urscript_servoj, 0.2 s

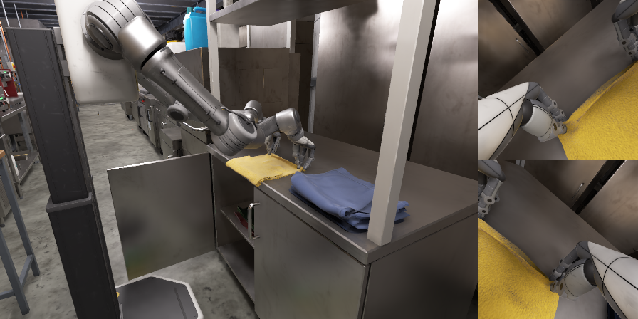R joints 37 20 -43 72 18 -61 40, 734 -143 878, -7 -1 -100, 99 10 -7, 0, tips 17 41 134, 26 55 135, 5 58 136, -11 51 132. L joints 40 14 -44 67 15 -62 43, 735 83 878, -7 1 -100, -99 11 7, 0, tips 17 -39 135, 25 -55 136, 9 -56 137, -11 -52 131. Torso joints 892. Base. Camera 19 -987 1280, 42 85 -32, 89 -45 -2
servoj([0.6541, 0.3437, -0.7478, 1.2482, 0.3217, -1.0650, 0.7043]) # right
rq_move(255) # right
set_thumb([0.017, 0.041, 0.134]) # right
set_index([0.026, 0.055, 0.135]) # right
set_middle([0.005, 0.058, 0.136]) # right
set_ring([-0.011, 0.051, 0.132]) # right
servoj([0.6935, 0.2376, -0.7685, 1.1756, 0.2652, -1.0734, 0.7460]) # left
rq_move(255) # left
set_thumb([0.017, -0.039, 0.135]) # left
set_index([0.025, -0.055, 0.136]) # left
set_middle([0.009, -0.056, 0.137]) # left
set_ring([-0.011, -0.052, 0.131]) # left
set_torso([0.892])
set_base([0.000, 0.000, 0.0000])

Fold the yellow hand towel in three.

servoj([0.6459, 0.3483, -0.7463, 1.2633, 0.3124, -1.0659, 0.7085]) # right
set_thumb([0.021, 0.077, 0.116]) # right
set_index([0.020, 0.037, 0.127]) # right
set_middle([0.005, 0.045, 0.130]) # right
set_ring([-0.011, 0.052, 0.132]) # right
servoj([0.6847, 0.2439, -0.7671, 1.1942, 0.2557, -1.0770, 0.7495]) # left
rq_move(254) # left
set_thumb([0.022, -0.079, 0.117]) # left
set_index([0.019, -0.033, 0.125]) # left
set_middle([0.006, -0.042, 0.129]) # left
set_base([0.000, 0.000, 0.0002])
